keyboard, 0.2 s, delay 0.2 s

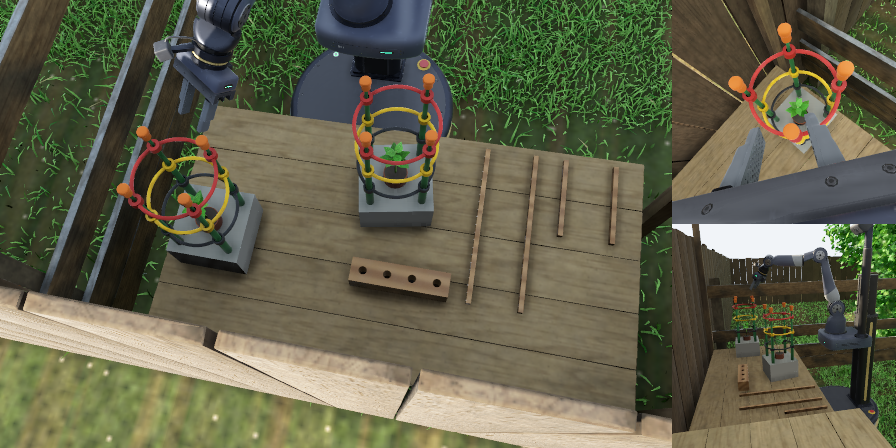R -335 920 543, -43 80 -42, -70 0 72, 44. Base. Camera 2087, -8 94 33, 100 8 0

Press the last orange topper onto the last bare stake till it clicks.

esc
